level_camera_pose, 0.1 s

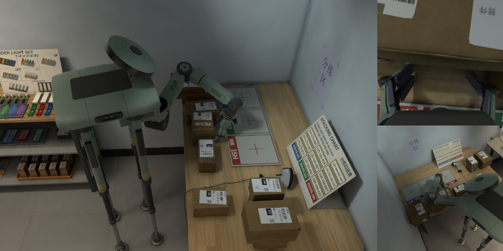R 154 1413 1421, -42 91 -2, -14 -5 99, 110. Base. Camera 1438, 0 69 73, 100 1 0
R539853605458591498486495599110 B500500500

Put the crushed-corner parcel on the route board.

R533853605458591498486496599110
